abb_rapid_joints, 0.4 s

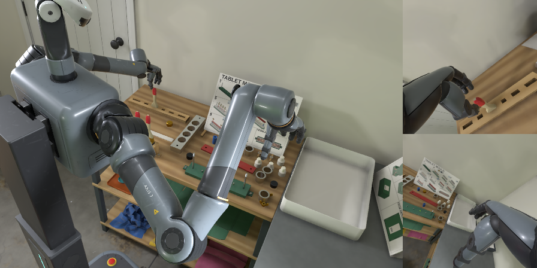R joints -28 65 66 130 88 -96 12, 354 -492 544, 0 0 -100, 100 0 0, 96, tips 17 -13 122, 29 106 123, 6 107 125, -18 107 121. L joints 44 51 -59 64 41 -41 53, 711 388 163, 0 0 -100, -97 -26 0, 36, tips 17 -20 124, 26 -73 125, 6 -73 124, -13 -40 67. Torso joints 836. Base. Camera -326 -771 1161, 60 47 -65, 66 -75 7
T_ROB_R: MoveAbsJ [-27.6,65.3,66.4,129.8,88.3,-95.9,12.4], vmax, fine, tool0;
T_ROB_R: g_MoveTo 96.0;
T_ROB_R: Set_thumb [16.8,-12.7,121.9];
T_ROB_R: Set_index [29.1,106.0,123.5];
T_ROB_R: Set_middle [5.6,107.0,124.6];
T_ROB_R: Set_ring [-18.0,106.8,121.1];
T_ROB_L: MoveAbsJ [43.6,51.0,-59.2,63.8,41.5,-40.8,52.6], vmax, fine, tool0;
T_ROB_L: g_MoveTo 36.4;
T_ROB_L: Set_thumb [17.0,-20.2,123.6];
T_ROB_L: Set_index [25.9,-73.3,124.8];
T_ROB_L: Set_middle [5.6,-72.9,124.3];
T_ROB_L: Set_ring [-13.1,-40.2,66.6];
Set_torso [836.2];
Set_base [0.0,0.0,0.0];

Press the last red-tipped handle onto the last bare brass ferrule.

T_ROB_R: MoveAbsJ [-27.6,65.4,66.4,129.8,88.3,-95.9,12.5], vmax, fine, tool0;
T_ROB_L: MoveAbsJ [43.4,49.2,-59.6,61.2,40.9,-39.3,52.4], vmax, fine, tool0;
T_ROB_L: g_MoveTo 27.2;
T_ROB_L: Set_thumb [17.0,-25.2,123.6];
T_ROB_L: Set_index [24.9,-68.3,124.8];
T_ROB_L: Set_middle [5.6,-67.9,124.3];
T_ROB_L: Set_ring [-13.2,-40.2,66.4];
Set_base [0.1,0.1,0.0];
